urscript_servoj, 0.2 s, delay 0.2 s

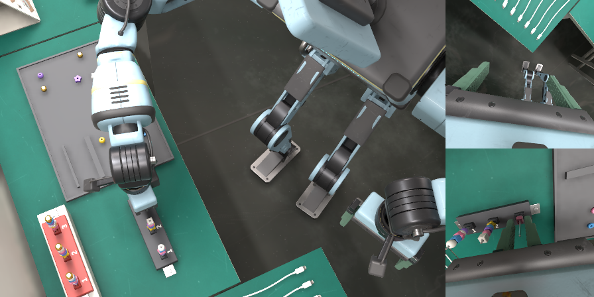R joints 131 22 -110 76 -77 77 -105, 605 -140 861, 0 0 -100, -42 -91 0, 20. L joints 7 133 40 115 128 -81 45, 426 284 1056, 0 0 -100, 0 -100 0, 110. Torso joints 352. Base. Camera 833 216 2099, -32 -22 -92, -64 76 4
servoj([2.2912, 0.3919, -1.9184, 1.3248, -1.3379, 1.3429, -1.8311]) # right
rq_move(209) # right
servoj([0.1191, 2.3152, 0.6924, 1.9985, 2.2356, -1.4174, 0.7855]) # left
rq_move(0) # left
set_torso([0.352])
set_base([0.000, 0.000, 0.0000])

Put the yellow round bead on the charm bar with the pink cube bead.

servoj([2.3910, 0.4937, -1.9100, 1.4092, -1.2938, 1.4115, -1.8569]) # right
rq_move(202) # right
servoj([0.1192, 2.3193, 0.6947, 1.9965, 2.2381, -1.4181, 0.7867]) # left
